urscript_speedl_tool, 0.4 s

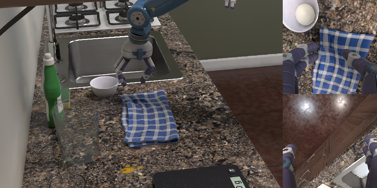R 360 527 1777, 0 100 0, -60 0 -80, 126, tips 0 -75 146, 12 74 147, -12 74 147. L -44 644 1336, -14 97 18, 97 10 24, 45, tips 0 32 145, 12 -30 146, -12 -30 147. Camera 733, -1 46 89, 100 3 0

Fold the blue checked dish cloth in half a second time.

speedl(in_tool([0.000, 0.000, 0.000, 0.00, 0.00, 0.00]), a=5) # right
rq_move(0) # right
set_thumb([0.000, 0.000, 0.000]) # right
set_index([0.000, 0.000, 0.000]) # right
set_middle([0.000, 0.000, 0.000]) # right
speedl(in_tool([-0.112, -0.014, -0.037, -0.05, -0.04, -0.71]), a=5) # left
rq_move(165) # left
set_thumb([0.000, 0.000, 0.000]) # left
set_index([0.000, 0.000, 0.000]) # left
set_middle([0.000, 0.000, 0.000]) # left
